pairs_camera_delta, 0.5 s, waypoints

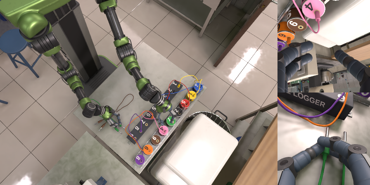R -134 212 1358, 65 67 35, -39 69 -61, 0, tips 0 -7 143, 12 -1 142, -12 14 147. L 165 172 1168, 21 83 52, 98 -15 -16, 36, tips 0 27 145, 12 -26 147, -12 -26 147. Base. Camera 1369, 1 -33 -94

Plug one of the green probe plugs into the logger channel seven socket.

R: position x=-7 y=-38 z=-64 rotation rx=+18.5 ry=+3.6 rz=+13.0 thumb thumb_x=+0 thumb_y=+4 thumb_z=-1 index index_x=+0 index_y=+2 index_z=+1 middle middle_x=+0 middle_y=-13 middle_z=-5 | L: position x=-1 y=-1 z=+0 grip=+1 thumb thumb_x=+0 thumb_y=+0 thumb_z=+0 index index_x=+0 index_y=+0 index_z=+0 middle middle_x=+0 middle_y=+0 middle_z=+0 | base forward=+0 left=+0 turn_left=+0.0
